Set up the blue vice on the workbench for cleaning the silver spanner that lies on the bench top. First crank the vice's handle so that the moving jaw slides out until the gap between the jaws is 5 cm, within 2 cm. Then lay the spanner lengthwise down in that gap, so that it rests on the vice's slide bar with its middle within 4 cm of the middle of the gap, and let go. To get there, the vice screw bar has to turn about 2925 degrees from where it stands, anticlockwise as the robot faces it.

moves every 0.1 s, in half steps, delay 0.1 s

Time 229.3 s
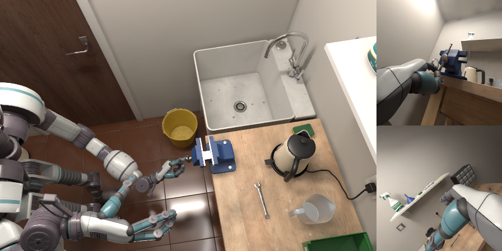C565 R465680288565535568574491434119t521486652i530630654m506630655e389742187 L478864358598518496485568429000t545404617i538362649m508450580e330852404

L504502469i502502501
L509498441i502502501
L511472416i503504502
L510442411i504505502
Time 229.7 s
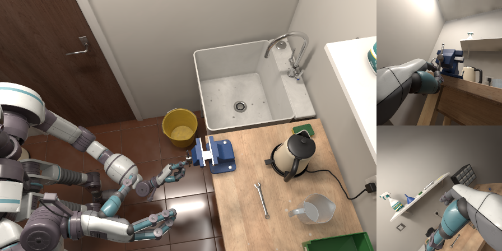C565 R465680288565535568574491434119t521486652i530630654m506630655e389742187 L479863348598518496485567428000t545404617i536361649m508450580e332852397

L508412434i504505501
L504394469i505503501
L498394516i506501500
L490406556i507497499
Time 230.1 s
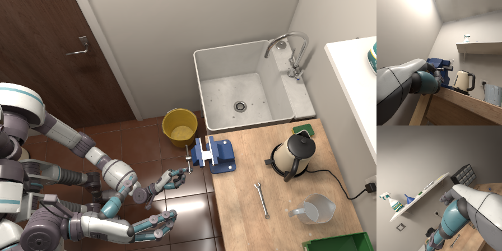C565 R465680287564535568575491434119t521486652i530630654m506630655e389742187 L479843341598519496484567428000t545404617i537372653m508450580e331853393

L485442589i507493497
L485480606i505491497e483494605
L485528606i503489496e495488617
L488564592i499491497e490488589
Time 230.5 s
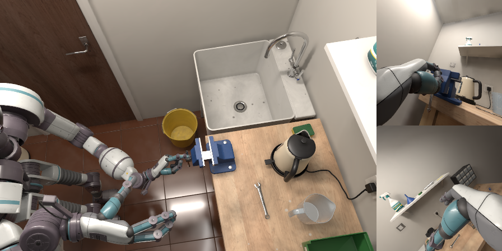C565 R464680287565535568575491434119t521486652i530630654m506630655e389742187 L476838360598518495484569429000t545404617i547371651m508450580e328852412

L492596557i496489496e490494539
L496610520i493491497
L502604473i492496499
L509586435i492499500
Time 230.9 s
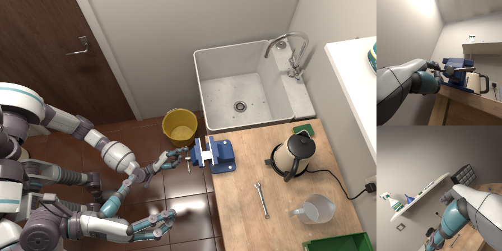C565 R464680288565535568574491434119t521486652i530630654m506630655e389742187 L475857364598517496485569430000t545404617i546352644m508450580e328851414

L513550406
L513514393i495508504
L513466399i499512507
L508428417i500514508
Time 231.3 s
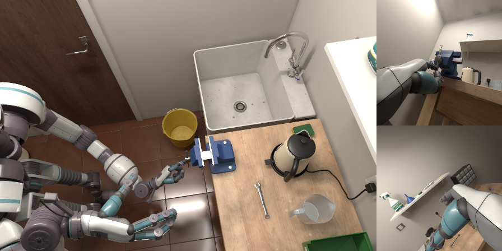C565 R465680288565535568574491434119t521486652i530630654m506630655e389742187 L478858344598517497486567427000t545404617i531352644m508450580e334852398

L504402452i504514507
L501390492i508513506
L494402541i509508503
L488426577i508503501
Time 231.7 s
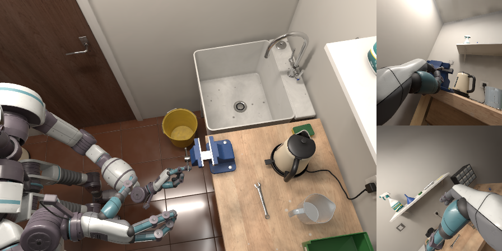C565 R465680287565535568575491434119t521486652i530630654m506630655e389742187 L478840343598519496484567428000t545404617i535374653m508450580e332852398

L483468599i507497499
L484508608i506492497
L486554598i503488496
L489586575i503488496
